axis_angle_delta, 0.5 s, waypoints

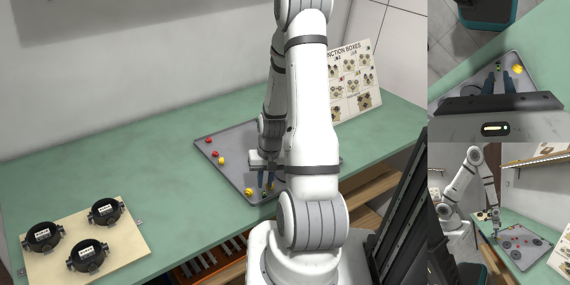R 125 -356 57, 0 0 -100, 99 16 0, 19. Base. Camera 189 457 824, 10 -79 -60, -99 -12 0

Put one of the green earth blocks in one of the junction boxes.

position: 0.0 0.0 -3.4; rotation: 0.00 0.22 0.98 0.1
base: 0.0 0.0 0.0
